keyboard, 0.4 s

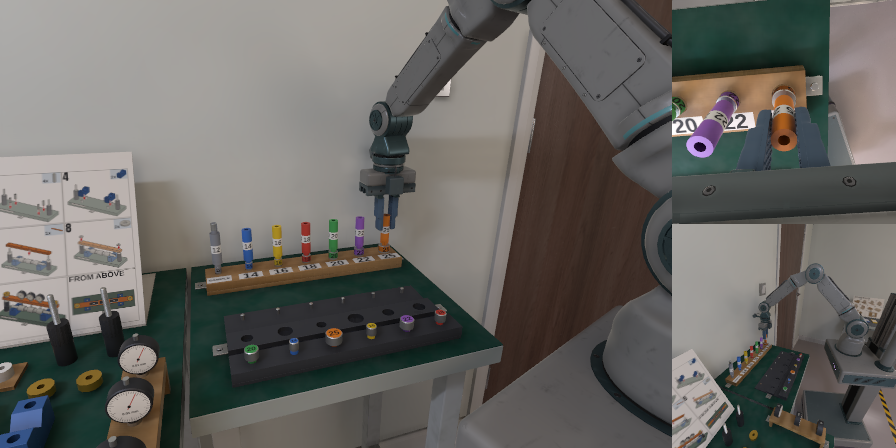R 112 308 825, 0 100 -1, 95 0 31, 18. Base. Camera 392, 0 35 94, 100 -1 0

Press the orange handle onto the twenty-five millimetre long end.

> r1 z21
